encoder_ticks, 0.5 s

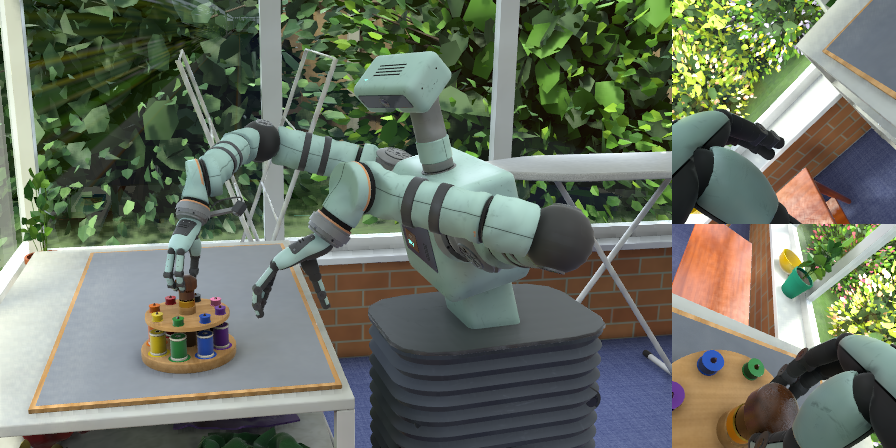R joints 115 44 -87 86 111 -55 31, 592 34 153, 0 0 -100, 60 80 0, 32, tips 12 17 104, 20 62 105, 5 61 105. L joints -25 103 59 124 111 -82 66, 451 359 212, 0 0 -100, -100 0 0, 81, tips 13 10 103, 18 -89 104, 3 -90 105. Torso joints 141. Base. Camera 651 1472 634, -22 -94 -25, -97 23 0
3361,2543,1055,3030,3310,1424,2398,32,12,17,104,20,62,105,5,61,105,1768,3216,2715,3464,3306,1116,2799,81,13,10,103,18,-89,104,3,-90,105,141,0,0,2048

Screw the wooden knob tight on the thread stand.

3574,2405,822,3048,3239,1202,3359,17,15,35,99,19,51,103,5,52,102,1768,3218,2715,3463,3305,1117,2799,81,13,10,103,18,-89,104,3,-90,105,140,0,0,2048
